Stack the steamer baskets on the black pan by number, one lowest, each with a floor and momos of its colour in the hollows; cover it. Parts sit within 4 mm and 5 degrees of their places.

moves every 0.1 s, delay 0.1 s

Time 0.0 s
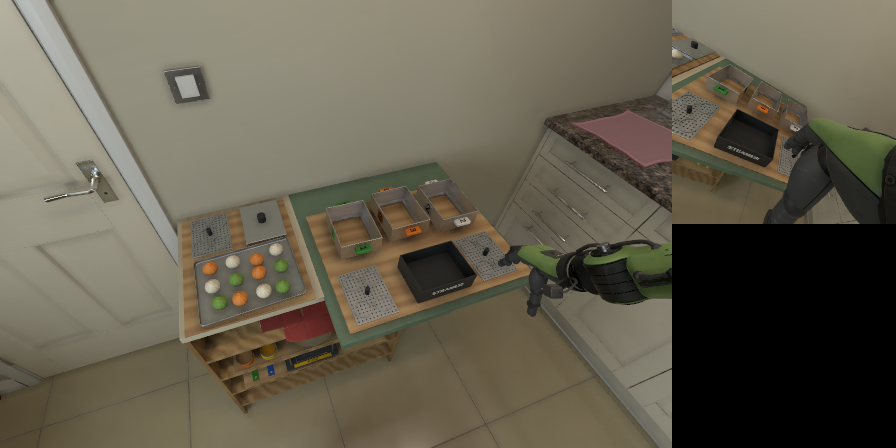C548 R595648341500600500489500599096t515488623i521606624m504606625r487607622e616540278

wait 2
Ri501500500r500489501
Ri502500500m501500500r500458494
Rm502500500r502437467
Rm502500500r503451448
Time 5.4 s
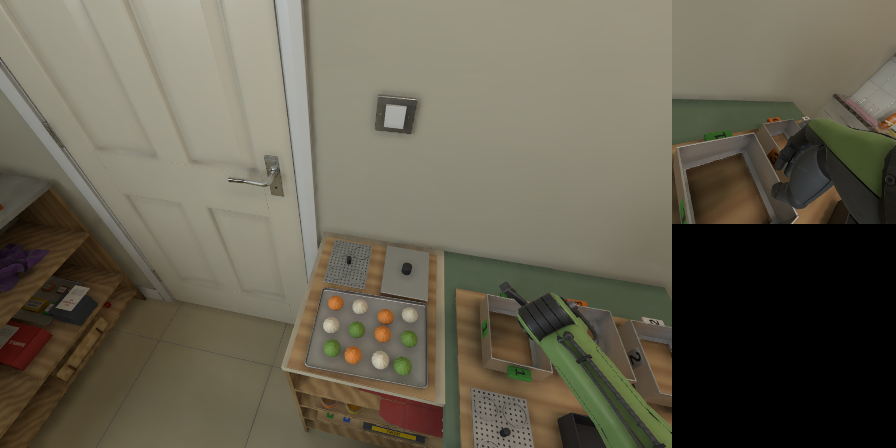C548 R614673326506600501596494528017t515531624i524563626m506563625r490540566e596618245

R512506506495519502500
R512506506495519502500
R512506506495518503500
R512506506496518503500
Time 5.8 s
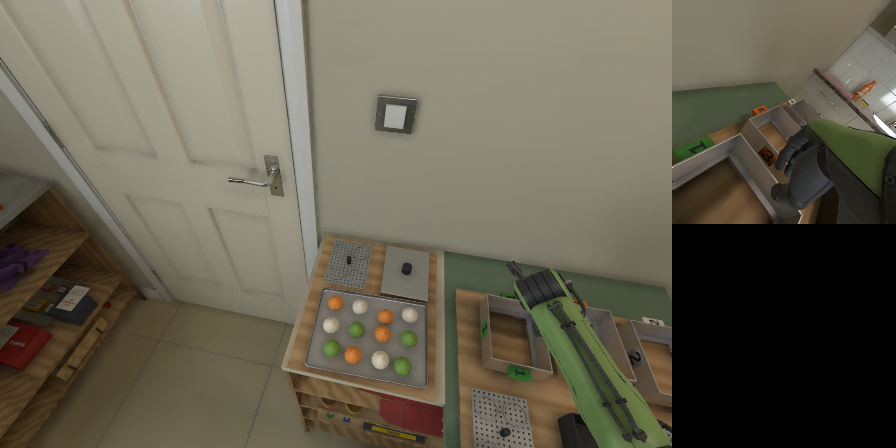C548 R619677329500600492600500498018t515530624i524563626m506563625r490540566e591620258

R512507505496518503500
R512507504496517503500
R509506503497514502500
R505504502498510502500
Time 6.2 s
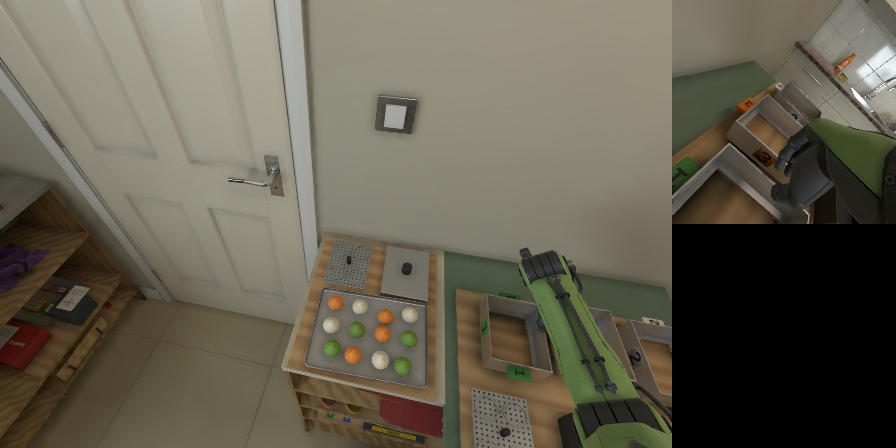C548 R623679331494599488597503477018t515530624i524563626m506563625r490540566e587618270

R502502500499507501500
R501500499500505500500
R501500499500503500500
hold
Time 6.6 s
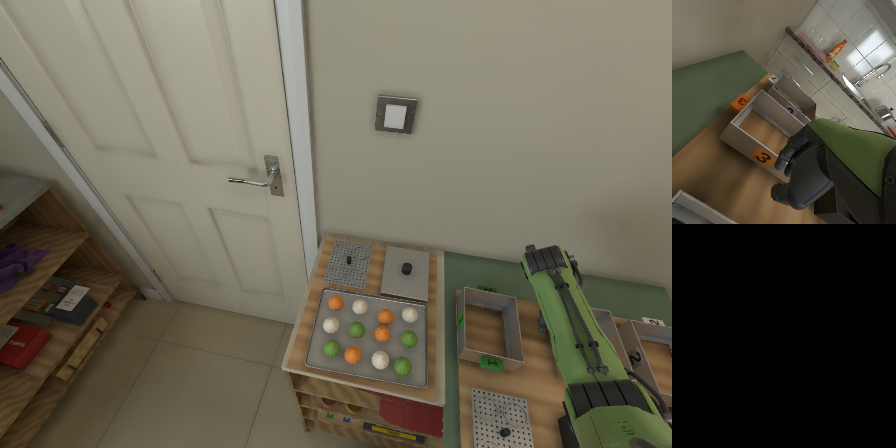C548 R624680331492599487595504469018t515530624i524563626m506563625r490540566e587617273

hold
B500500501
B500500508
B500500518
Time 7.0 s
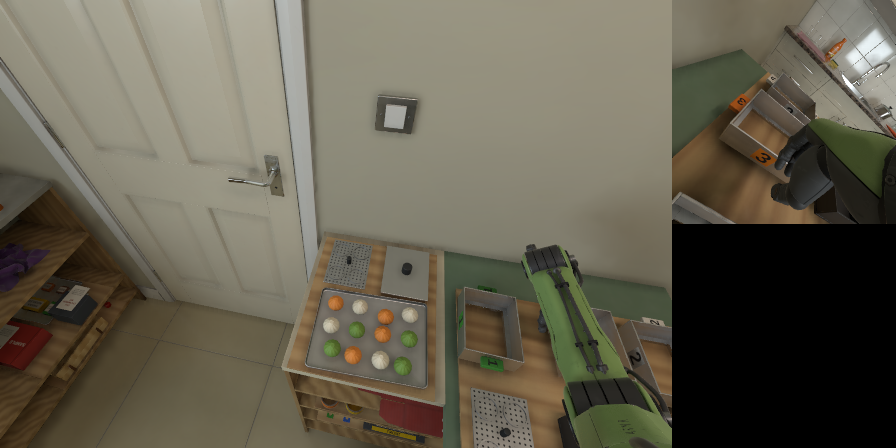C548 R624680331492599487595504470018t515530624i524563626m506563625r490540566e586617273

B500500522
hold
hold
hold
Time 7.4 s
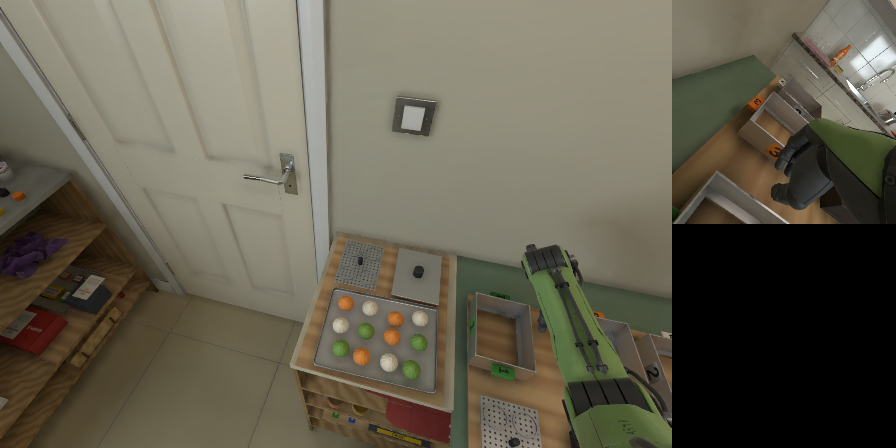C548 R624680331492599487595504470018t515530624i524563626m506563625r490540566e587617273

hold
hold
hold
hold
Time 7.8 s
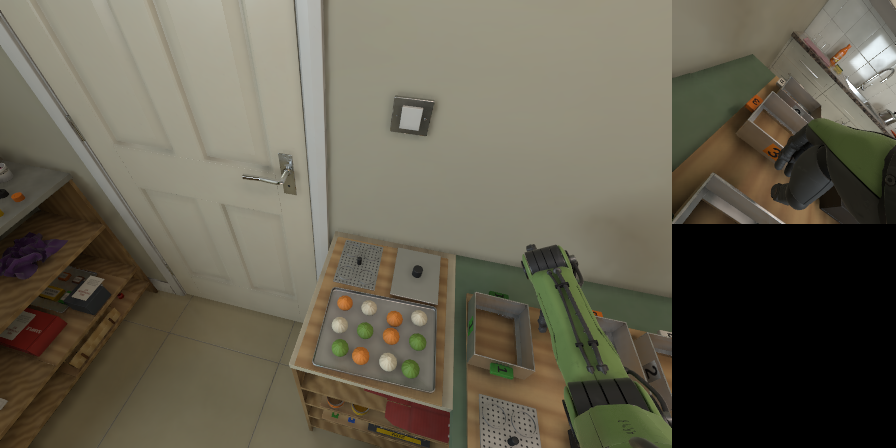C548 R624680331492599487595504470018t515530624i524563626m506563625r490540566e587617273

R496499500500501500500
R491498499500502500500
R484497500500503501500
R480497500500503501500
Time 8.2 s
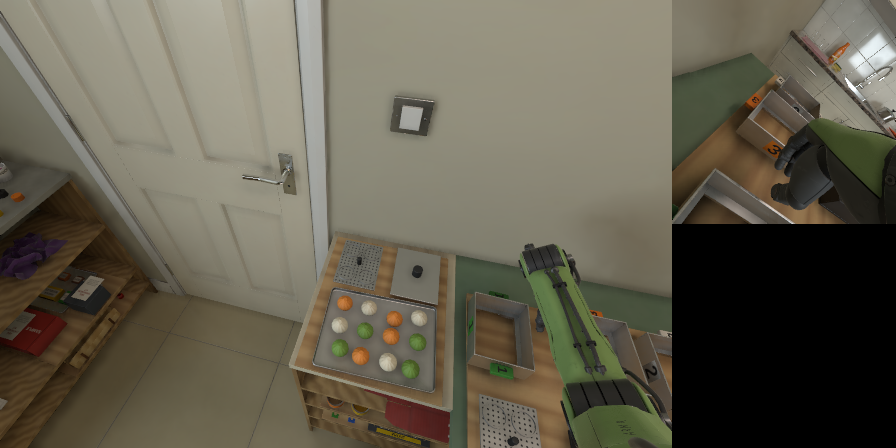C548 R620679331491599487594504467018t515530624i524563626m506563625r490540566e585618273

R483500500501503501500
R490503500
hold
R499501500
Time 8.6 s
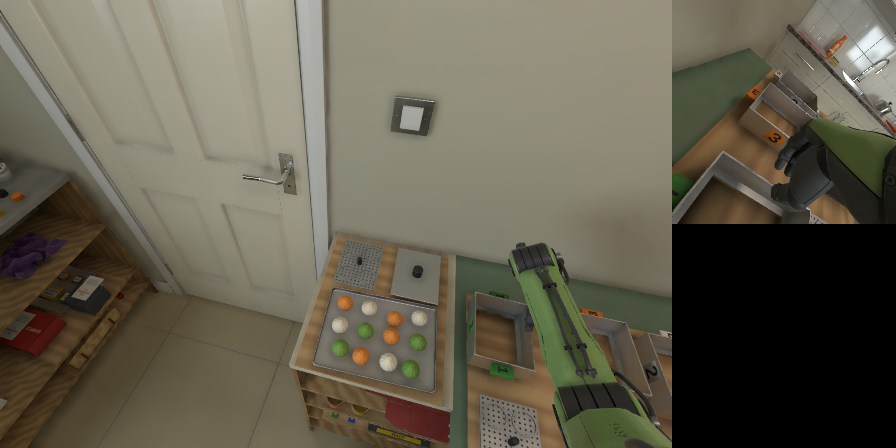C548 R616680331490599489593506465018t515530624i524563626m506563625r490540566e584619273

hold
hold
hold
R500505500
R500512500500500501500
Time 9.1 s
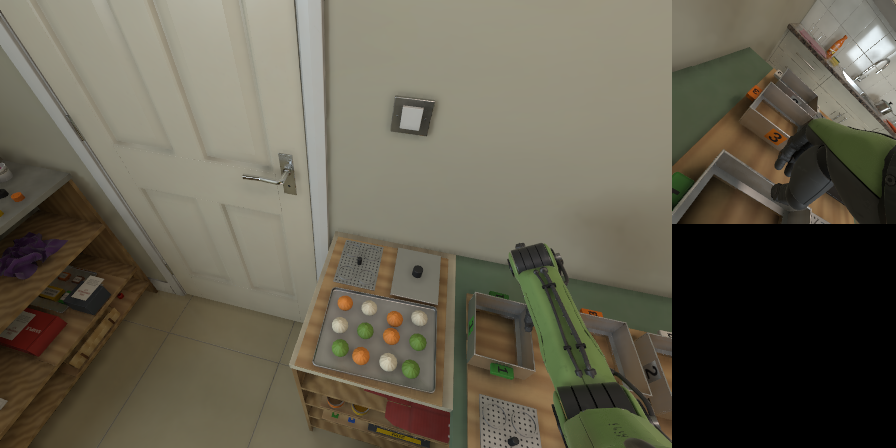C548 R616681331489599489593506465018t515530624i524563626m506563625r490540566e584619273

R500520500501500502500
R499524500501500502500
R499521500502500502500
R500515500
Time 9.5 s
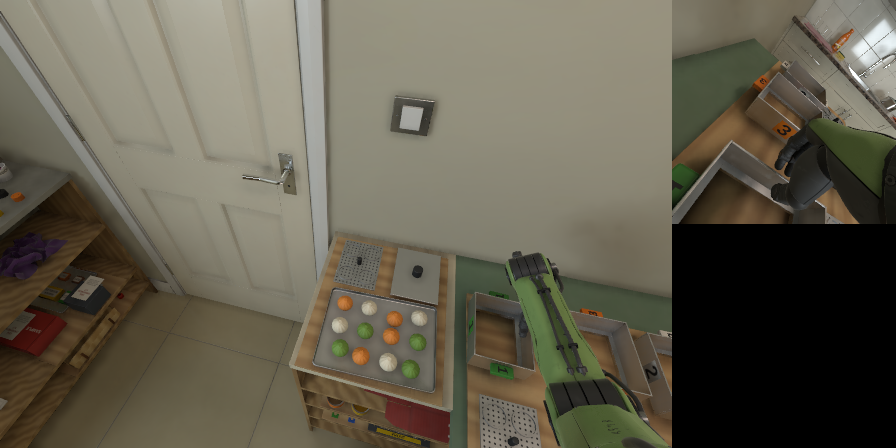C548 R615689331487599490593509465018t515530624i524563626m506563625r490540566e581620274

R500508499
hold
R500500500
Rt500505500i500495500m500496500
Rt500506500i500494500m500495500
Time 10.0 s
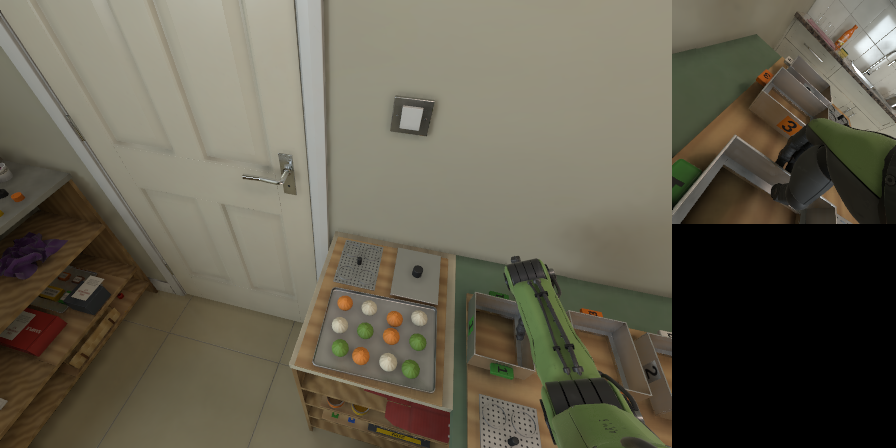C548 R615691331486599491593510465016t515531624i524562626m506562625r490540566e581620274

Ri500494500m500495500
Rt500505500i500494500m500495500
Rt500504500i500494500m500495500
Rt500504500i499494500m500495500
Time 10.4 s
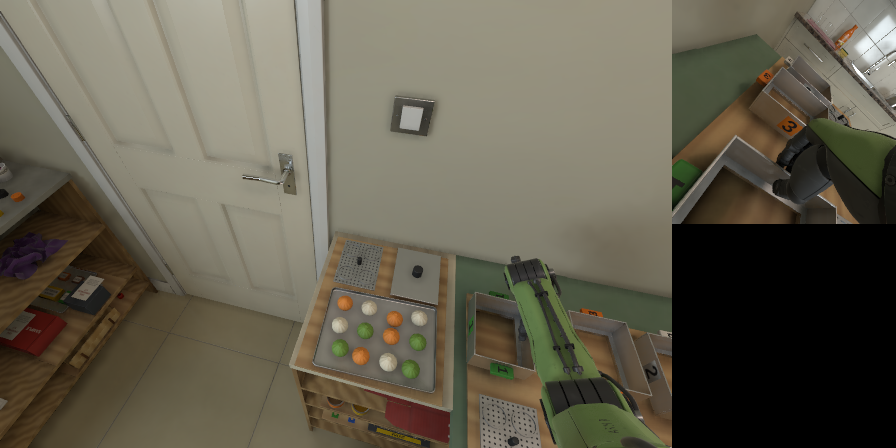C548 R615691331486599491593510465003t515537625i524555626m506556625r490540566e581620274

Rt500503500i499497500m500495500
Rt500506498i499496498m500498499
Rt501512495i499495497m500497497r500500497
Rt502516493i499495497m500495496
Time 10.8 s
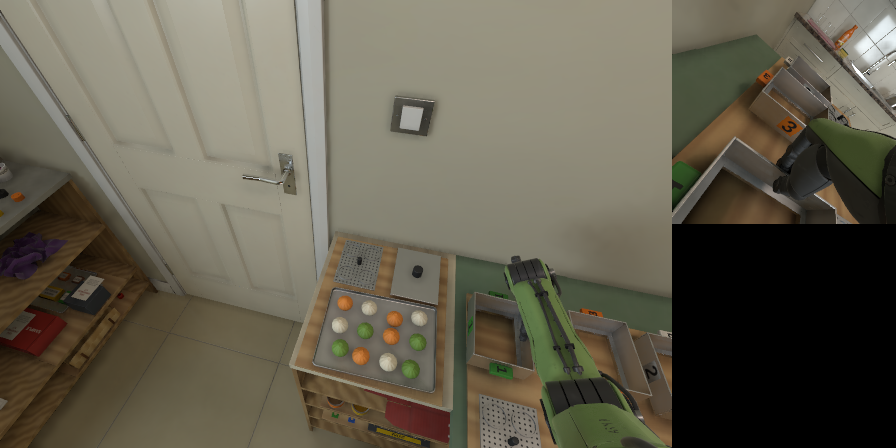C548 R615691331486599491593510465000t515538625i524551626m506553625r490540565e581620274

Ri499496498r500500497
R499499500i499496497m499497498r500500497
R499494500499498500500t502515495
R499488502499496500500i498494497r500500497
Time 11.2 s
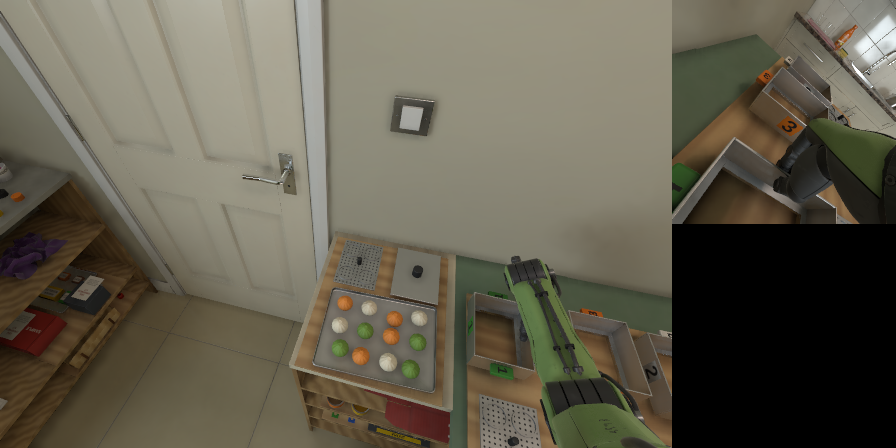C548 R615691330486599491593510465000t515539624i524552626m506553624r490540561e581620274

R495482506499493501500
R489479511499490502500r500501497
R481479518500487504500
R476482523501484505500
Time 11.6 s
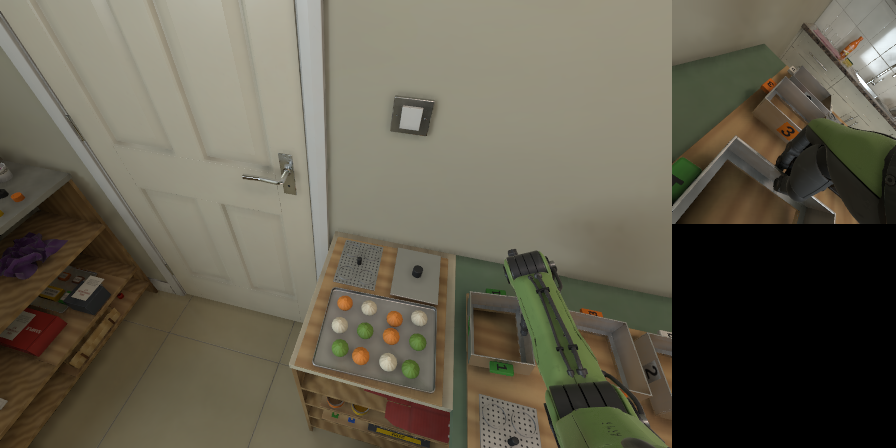C548 R612684333486598487596510476000t515539624i524554626m506553624r490541558e581620273

R473485526501482506500t501514495r500501498
R473487527501482506500
R473488527501482506500
R474489526500482506500
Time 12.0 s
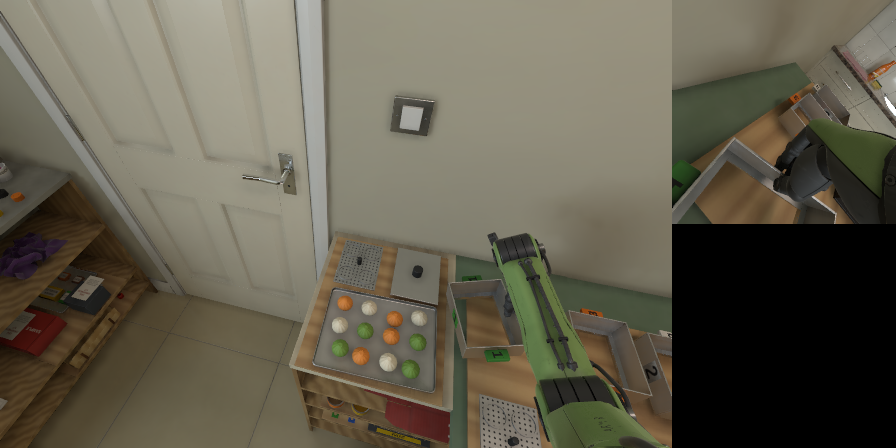C548 R602677343482597485598519501000t515539624i524553626m506554624r490542556e578621277

R474490525500481506500
R475491524500482505500
R477491522500484505500
R481492519500486504500
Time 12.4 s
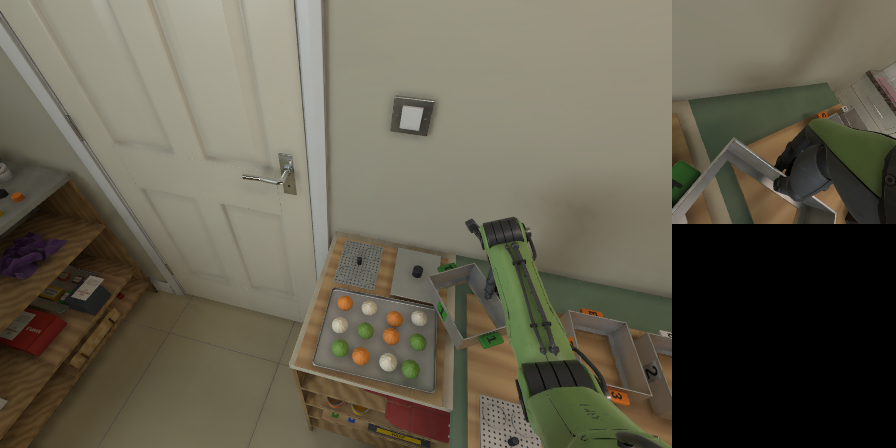C548 R592673353479596479593526527000t515539624i524553626m506554624r490542556e573620282

R486495513500490503500
R490497508500494502500
R495498504t501514495i498491496m500497499r500501500
R498499502500499501500
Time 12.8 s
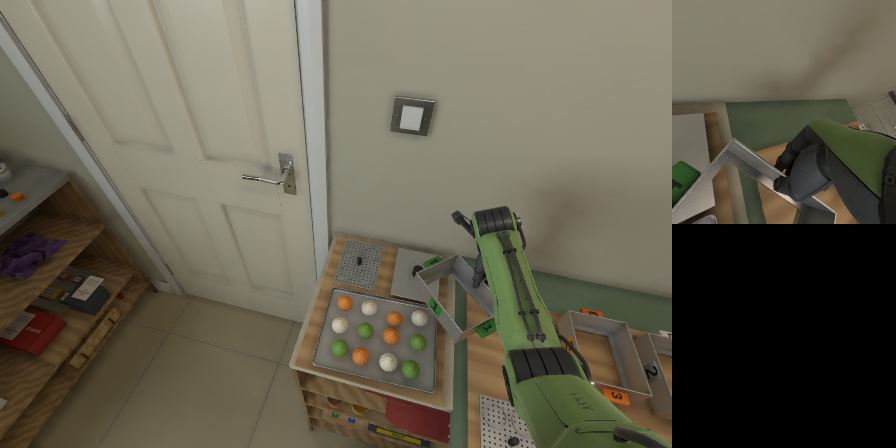C548 R587671358480595476588528538000t515539624i524553626m506554624r490542556e571619285

hold
hold
hold
R498499501
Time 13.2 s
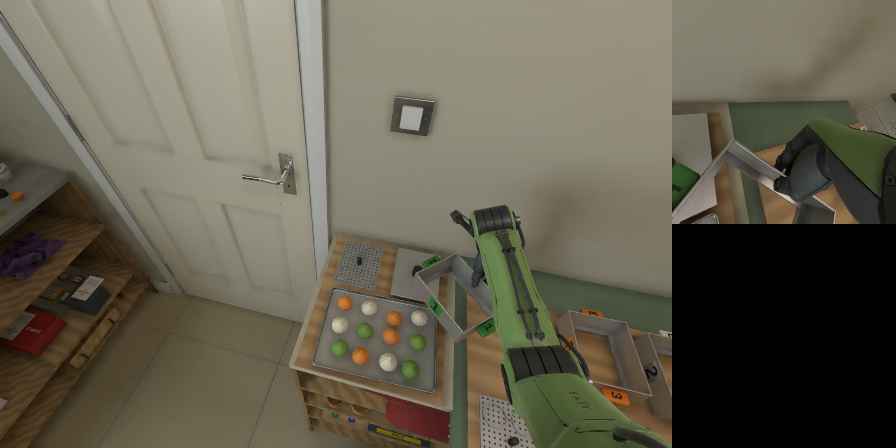C548 R587671358480595476588529539000t515539624i524553626m506554624r490543556e570619285

hold
R498499501
hold
hold
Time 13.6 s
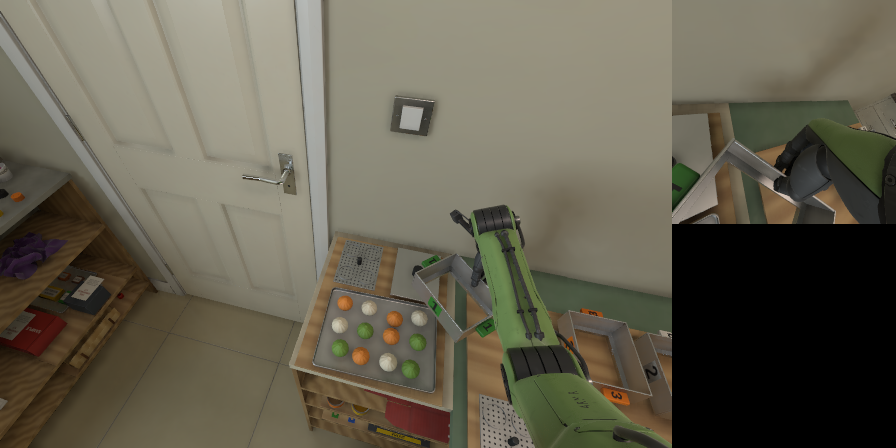C548 R587671358479595476588529539000t515539624i524553626m506554624r490543556e570619285

hold
B498500497
B490500486
B480501470
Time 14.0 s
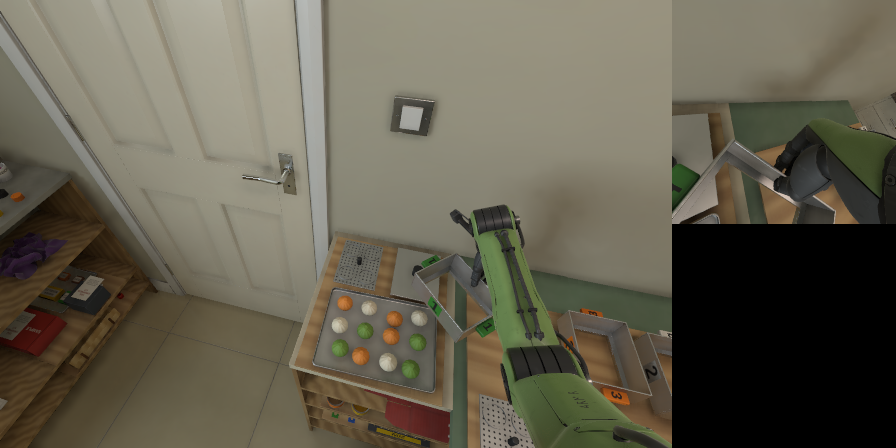C548 R587671358479595476588529539000t515539624i524553626m506554624r490543556e571619283

R500498497 B469501454
R501498495500500501500 B461502443
R500498497 B454503434
B451503428
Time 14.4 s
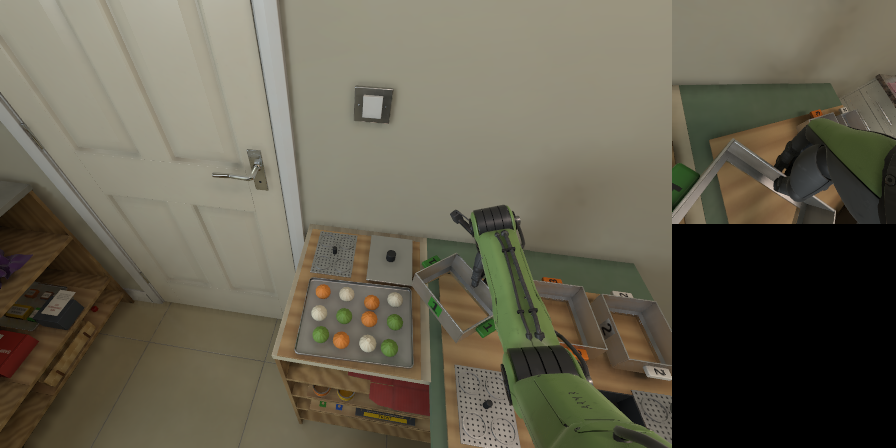C548 R587672358479595476588529538000t515539624i524553626m506554624r490543556e572619280

B450503428
R498499500 B451503429
B454503433
B461502442
